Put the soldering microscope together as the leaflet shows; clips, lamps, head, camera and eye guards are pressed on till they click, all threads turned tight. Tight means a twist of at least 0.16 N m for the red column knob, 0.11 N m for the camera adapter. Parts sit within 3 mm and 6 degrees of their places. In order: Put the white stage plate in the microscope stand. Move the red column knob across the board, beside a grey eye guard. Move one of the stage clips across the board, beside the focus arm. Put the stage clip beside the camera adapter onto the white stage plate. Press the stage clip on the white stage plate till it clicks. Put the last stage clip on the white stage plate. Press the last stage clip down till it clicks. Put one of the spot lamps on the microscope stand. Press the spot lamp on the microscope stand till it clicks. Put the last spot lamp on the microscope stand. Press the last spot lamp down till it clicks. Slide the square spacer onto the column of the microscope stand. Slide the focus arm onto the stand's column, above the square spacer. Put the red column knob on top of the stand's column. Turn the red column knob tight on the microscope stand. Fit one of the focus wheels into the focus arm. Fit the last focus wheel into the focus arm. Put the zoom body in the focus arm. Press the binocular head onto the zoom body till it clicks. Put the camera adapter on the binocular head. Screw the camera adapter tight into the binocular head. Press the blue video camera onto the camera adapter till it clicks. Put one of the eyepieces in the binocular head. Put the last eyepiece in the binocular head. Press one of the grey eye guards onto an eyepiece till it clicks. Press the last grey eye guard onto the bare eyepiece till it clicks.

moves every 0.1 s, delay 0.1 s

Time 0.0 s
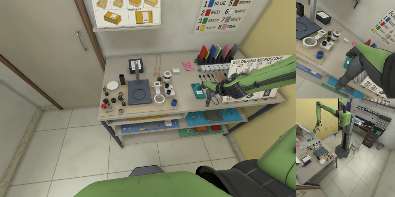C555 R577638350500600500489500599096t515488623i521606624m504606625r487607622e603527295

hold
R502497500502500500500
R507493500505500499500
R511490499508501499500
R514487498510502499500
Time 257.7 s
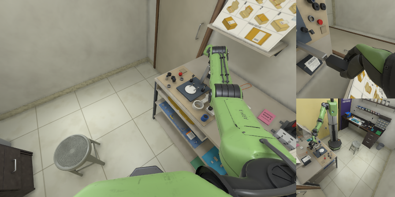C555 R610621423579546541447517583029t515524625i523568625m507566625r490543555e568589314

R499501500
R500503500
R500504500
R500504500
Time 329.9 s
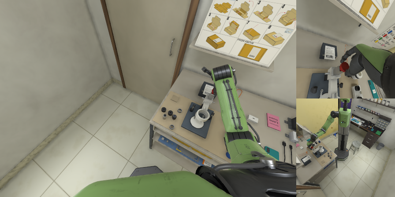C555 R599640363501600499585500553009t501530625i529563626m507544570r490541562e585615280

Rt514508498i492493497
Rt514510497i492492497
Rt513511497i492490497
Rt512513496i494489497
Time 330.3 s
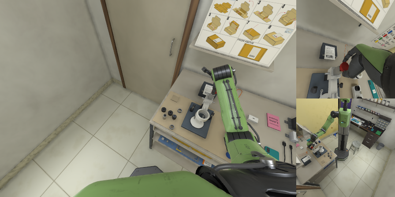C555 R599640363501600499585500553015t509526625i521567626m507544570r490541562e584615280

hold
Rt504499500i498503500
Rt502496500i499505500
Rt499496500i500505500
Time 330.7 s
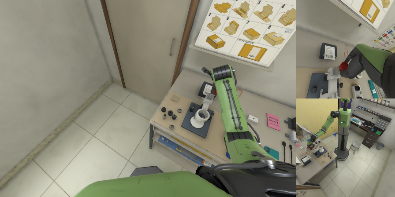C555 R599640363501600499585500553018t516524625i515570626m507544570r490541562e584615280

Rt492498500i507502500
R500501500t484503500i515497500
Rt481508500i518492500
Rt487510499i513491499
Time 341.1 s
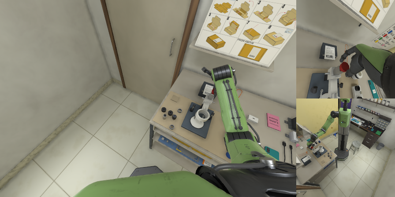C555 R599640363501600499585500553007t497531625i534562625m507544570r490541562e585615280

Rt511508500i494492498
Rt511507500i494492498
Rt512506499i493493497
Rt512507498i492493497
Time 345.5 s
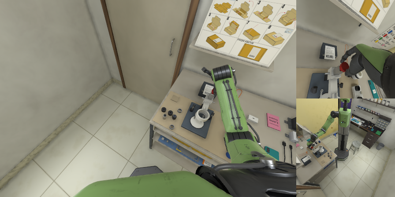C555 R599640363501600499585500553007t499531625i530562626m507544570r490541562e585616280

Ri495492497
Rt510508499i495492497
Rt510509499
hold
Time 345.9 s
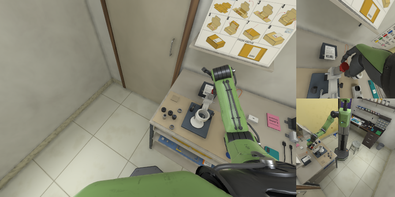C555 R599640363501600499585500553010t501529624i528563625m507544570r490541562e585616280

Rt505509499i497492498
Rt501503499i501499499
Rt497498500i503504500
Rt499496500i502505500
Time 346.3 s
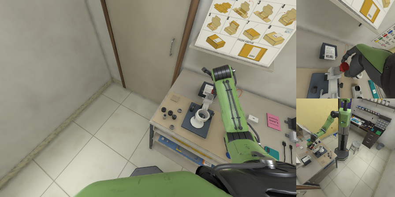C555 R599640363501600499585500553011t501529624i529564625m507544570r490541562e585616279

Rt504495500i497506500
Rt510494500i491506500
Rt513495500i487505500
Rt499500500i501500500
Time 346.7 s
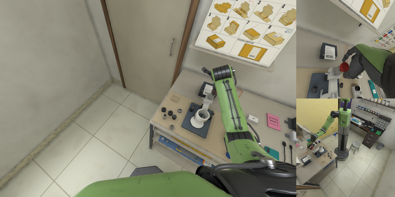C555 R599640363501600499585500553020t506523624i524572625m507544570r490541562e585616279

Rt501500500i499500500m500500502r500500501
Rt505499500i497500500m500499504r500499503
Rr500499503
Rt506507500i494499500
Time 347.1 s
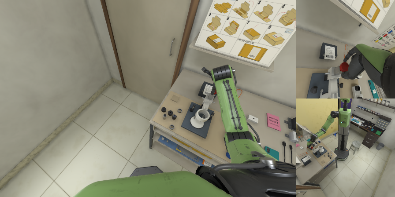C555 R599640363501600499585500553022t513521624i518573625m507544573r490541565e585616280

Rt502506500i497497500
Ri498496500r500500501
Rt500499500i499495500
Ri500497500
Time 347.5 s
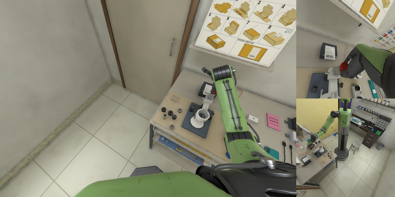C555 R599640363501600499585500553018t515524625i515571626m507543574r490540566e585616280

Rt501506499i501496499r500500499
Rt501512497i501493498m500500497r500500497
Rt501515497i501491498
Rm500500497r500500497
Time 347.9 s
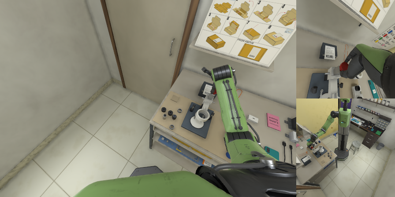C555 R599640363501600499585500553017t515525624i515569625m507543573r490540564e585615280

Rm500500497r500500497
Rt500512497i501490498m500500497
Rm500500497r500500497
Rm500500497r500501497
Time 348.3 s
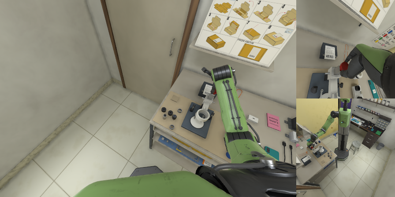C555 R599640363501600499585500553016t515525625i515569625m507544568r490541561e585616279

hold
Rt501512497m500500497r500501497
hold
hold
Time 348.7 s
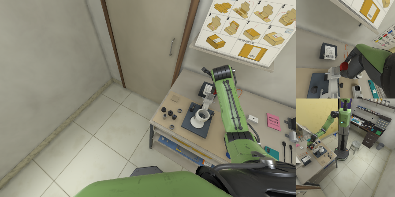C555 R599640363501600499585500553016t515525624i515569625m507544565r490542557e585616279

Rm500501498r500501499
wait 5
Rt501508498i501493498m500500501r500500501
Rt500497500i500503500m500500502r500499502
Rt499495500i501505500m500500503
Rt493497500i506504500m500500503r500499502
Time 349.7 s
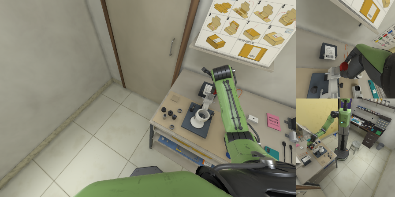C555 R599640363501600499585500553020t515523624i515571625m507544565r490542558e585616279

Rt486502500i513499500r500500502
Rt482507500i517493500m500500502r500500502
Rt486509500i513491500r500500502
Rt495510500i505491500m500500502
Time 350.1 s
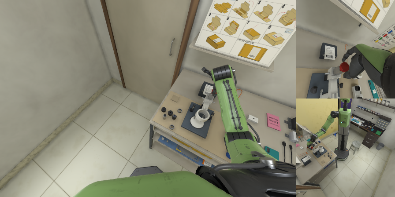C555 R599640363501600499585500553015t497526625i532567625m507544568r490542560e585616280

Rt505512500i497489499r500500501
Rt510513499i493488497r500500501
Rt511508500
Rt511507500i494492498m500500501
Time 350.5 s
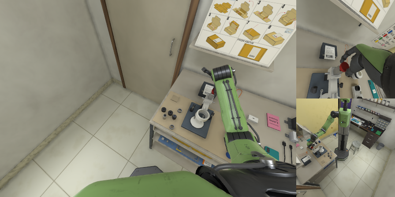C555 R599640363501600499585500553005t498533625i531561625m507544569r490542561e585616280

Rt512506499i494493497
Rt513507499i493494497r500500501
Rt514507498i492493497
Rt514508498i491493497
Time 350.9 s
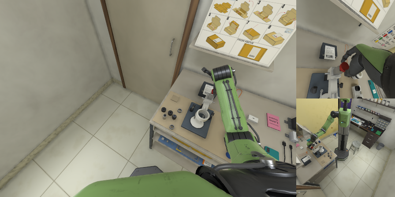C555 R599640363501600499585500553010t502529625i528564625m507544570r490542562e584616280

Rt514510497i491492497
Rt514511497i493490497
Rt512513497i496489497
Rt506500500i497501500
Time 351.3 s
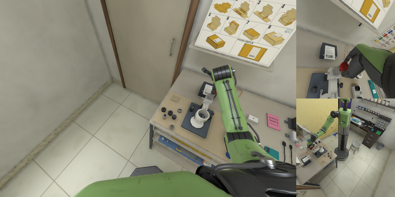C555 R599640363501600499585500553016t512525625i517568625m507544570r490542562e584616279

Rt504497500i498504500
Rt503496500i499505500
Rt498497500i503504500
Rt488500500i510500500
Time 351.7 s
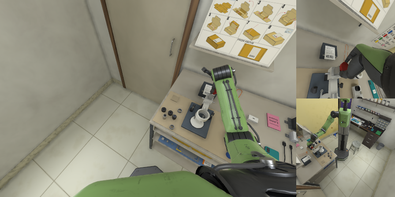C555 R599640363501600499585499553022t517522625i514572626m507544570r490542562e585616279

Rt481505500i516495500
Rt482509499i517491500
Rt490510499i510491499
Rt501512500i501490499
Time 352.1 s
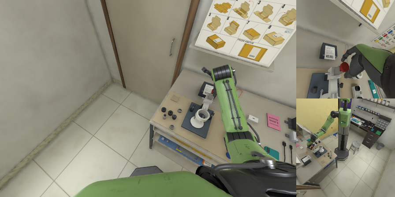C555 R599640363501600499585500553014t497526625i533567626m507544570r490542562e584616280

Rt508513500i494488498
Rt510512499i493488497
Rt511508500i494492498
Rt511506499i493493497
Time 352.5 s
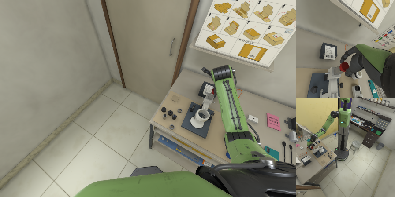C555 R599640363501600499585500553005t499533625i532561625m507544570r490542562e585616280

Rt512506499i492494497
Rt513507498i492494497
Rt514508498i492493497
Rt514510497i492492497
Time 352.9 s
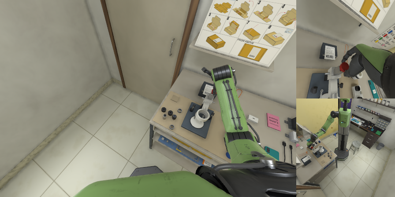C555 R599640363501600499585500553013t505527625i524566626m507544570r490542562e585616279

Rt513511497i492491497
Rt511513497
hold
Rt504499499i498503500
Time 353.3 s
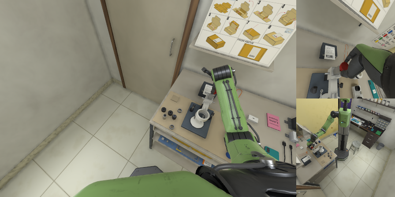C555 R599640363501600499585500553016t515525625i515568625m507544570r490542562e584616279

Rt503496499i499506500
Rt500496499i500505500
Rt492498500i507502500
Rt484503500i515497500
